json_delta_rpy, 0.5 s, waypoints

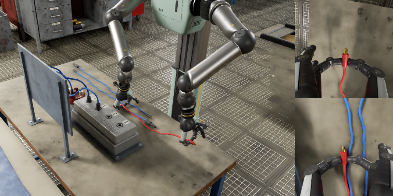R 449 13 870, -11 -21 -97, -99 -1 12, 9, tips 0 -13 128, 23 89 139, 0 13 129, -23 91 138. L 430 499 929, -8 20 -98, 99 12 -5, 8, tips 0 16 128, 23 -77 145, 0 -10 130, -23 -78 145. Base. Camera 1306 1122 1838, -58 -61 -54, -75 66 5

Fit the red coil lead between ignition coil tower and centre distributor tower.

{"right": {"position": {"x": 0.1, "y": 15.0, "z": 53.9}, "grip": 0.00, "thumb": {"thumb_x": 0.0, "thumb_y": 17.2, "thumb_z": -11.5}, "index": {"index_x": 0.0, "index_y": -5.7, "index_z": 3.2}, "middle": {"middle_x": 0.0, "middle_y": -26.5, "middle_z": -18.5}, "ring": {"ring_x": 0.0, "ring_y": -9.4, "ring_z": 5.7}}, "left": {"position": {"x": -0.4, "y": 0.0, "z": 0.4}, "grip": 0.00, "thumb": {"thumb_x": 0.0, "thumb_y": -8.2, "thumb_z": -4.3}, "index": {"index_x": 0.0, "index_y": -0.7, "index_z": 0.3}, "middle": {"middle_x": 0.0, "middle_y": 14.0, "middle_z": -8.2}, "ring": {"ring_x": 0.0, "ring_y": 0.1, "ring_z": 0.1}}, "base": {"forward": 0.1, "left": -0.2, "turn_left": 0.0}}
